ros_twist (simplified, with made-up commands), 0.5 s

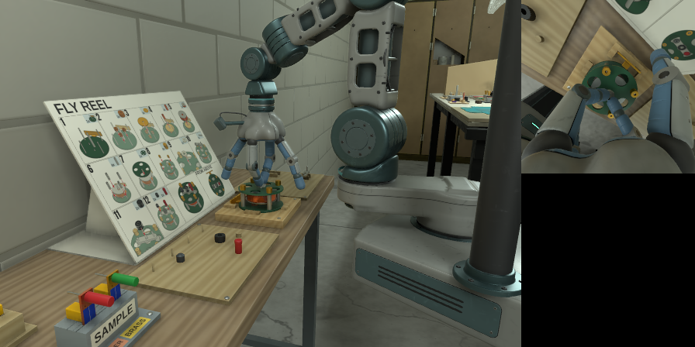R 447 152 79, 1 0 -100, 41 -91 0, 1, tips 0 -9 156, 97 0 156, 0 11 156, -98 0 156. Base. Camera -233 713 317, 75 -62 -25, -64 -77 -1

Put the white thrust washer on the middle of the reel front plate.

twist: {linear: {x: 0.000, y: 0.000, z: -0.001}, angular: {x: 0.00, y: 0.00, z: 0.00}}
gripper: {position: 0.018}
thumb: {thumb_x: 0.000, thumb_y: -0.034, thumb_z: 0.009}
index: {index_x: 0.041, index_y: 0.000, index_z: -0.024}
middle: {middle_x: 0.000, middle_y: 0.039, middle_z: 0.013}
ring: {ring_x: -0.039, ring_y: 0.000, ring_z: -0.024}
cmd_vel: {linear: {x: 0.000, y: 0.000}, angular: {z: 0.000}}
